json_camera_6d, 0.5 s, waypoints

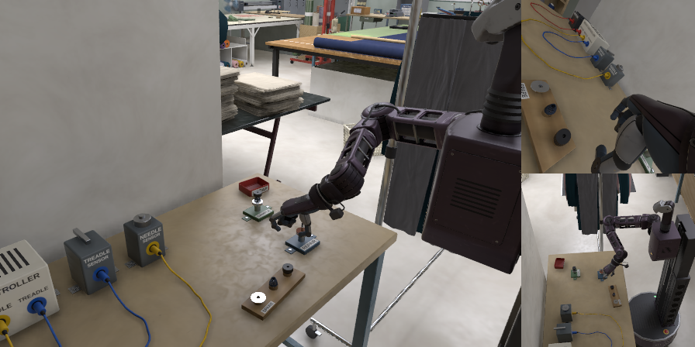R 70 150 988, -15 86 48, -97 -23 10, 29, tips 13 10 91, 13 67 92, 5 36 62, -8 34 55, -18 33 50. Base. Camera 667, 2 -90 -44
{"arm": {"position": [0.070, 0.150, 0.988], "rotation": [-0.198, 0.449, -0.871, -0.968, -0.230, 0.102], "gripper": 0.029, "thumb": [0.013, 0.010, 0.091], "index": [0.013, 0.067, 0.092], "middle": [0.005, 0.036, 0.062], "ring": [-0.008, 0.034, 0.055], "little": [-0.018, 0.033, 0.050]}, "base": [0.000, 0.000, 0.000]}

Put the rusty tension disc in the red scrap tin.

{"arm": {"position": [0.098, 0.122, 1.048], "rotation": [-0.656, 0.111, -0.746, -0.719, -0.392, 0.574], "gripper": 0.029, "thumb": [0.013, 0.011, 0.090], "index": [0.013, 0.068, 0.091], "middle": [0.005, 0.036, 0.063], "ring": [-0.008, 0.034, 0.055], "little": [-0.017, 0.033, 0.050]}, "base": [0.000, 0.000, 0.000]}
